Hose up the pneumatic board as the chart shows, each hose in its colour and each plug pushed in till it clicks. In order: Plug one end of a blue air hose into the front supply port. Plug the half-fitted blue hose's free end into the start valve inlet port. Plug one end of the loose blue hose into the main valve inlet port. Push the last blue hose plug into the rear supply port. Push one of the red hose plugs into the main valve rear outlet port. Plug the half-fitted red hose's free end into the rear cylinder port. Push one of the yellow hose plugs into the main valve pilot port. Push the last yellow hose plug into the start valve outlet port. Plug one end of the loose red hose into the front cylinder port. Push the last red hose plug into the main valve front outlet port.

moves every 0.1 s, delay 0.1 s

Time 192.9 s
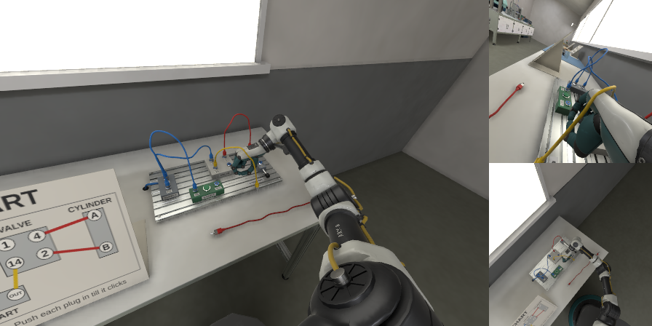C540 R504624376472592473407467483000t517538605i520551607m506544565r490542558l479541552e565595322 E459536

Rt501507497i501493496m500500499r500501500l501500500
Rt500504498i500496497m500500497r500501497l500501498
Rt500499500i499501500
Rm500500499r499500499l500500499
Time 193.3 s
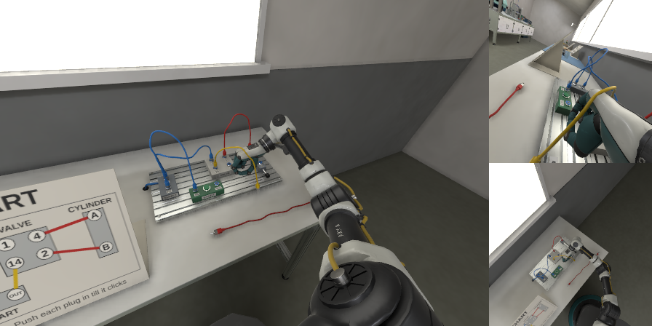C540 R504624376472592473407467483000t517539605i520549606m506544565r490543558l479541552e565595322 E459536

Rm500500502r499499501l500499501
Rt500502500i500499500m500500503r500499503l501499503
Rt501505498i501495497r500500502l500500502
Rt501507497i501493496m500500499r500501500l500501500
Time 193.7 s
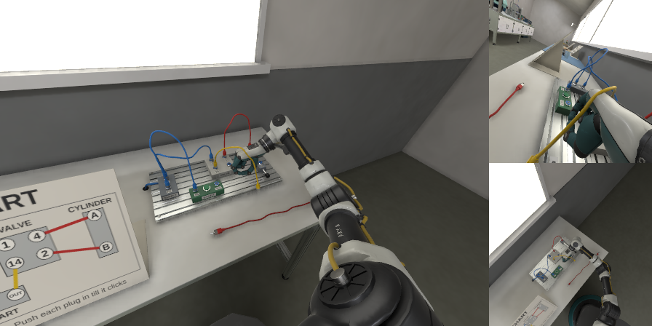C540 R504624376472592473407467483000t517538605i520551607m507544566r490542559l479540554e565595322 E459536

Rt501504498i501496497m500500497r500501497l500501498
Rt500499500i499501500
Ri498501501m500500499r500500499
Rm500500502r500499501l501499501
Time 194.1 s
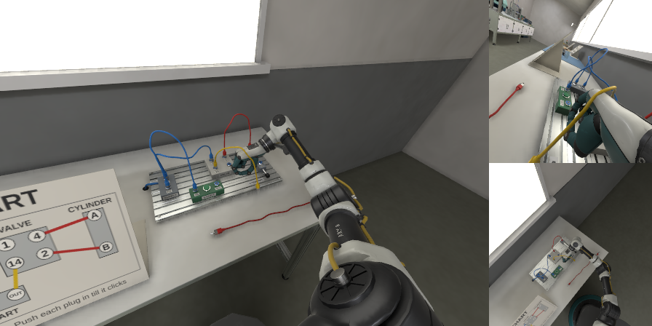C540 R504624376472592473407467483000t517538605i520550606m507544564r490543557l478541552e565595322 E459536

Rm500500503r500499502l501499502
Rt501503499i501497498m500500503r500499502
Rt501507497i501494496m500500501r500500501
Rm500501498r500501499l500501499
